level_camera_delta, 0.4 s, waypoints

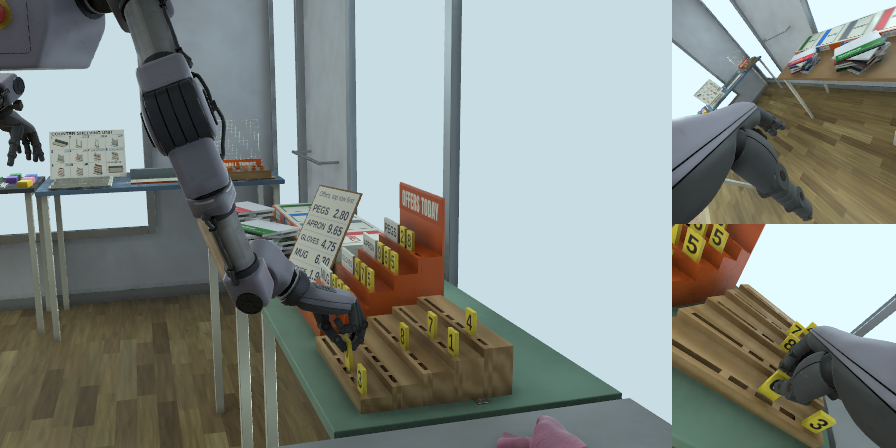R 11 469 1293, 27 96 7, 93 -27 24, 1, tips 14 40 124, 21 56 125, 5 56 125, -11 40 64, -27 38 57. L -837 201 2017, 0 100 0, -24 0 -97, 96, tips 15 12 123, 26 -105 124, 5 -106 125, -16 -106 122, -40 -102 103. Base. Camera 547, 0 19 98, 100 2 0

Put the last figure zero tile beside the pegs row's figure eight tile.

R520460550500500500499t507542475i498480491m500478487r500500496l500500497 L500500500 B500500500
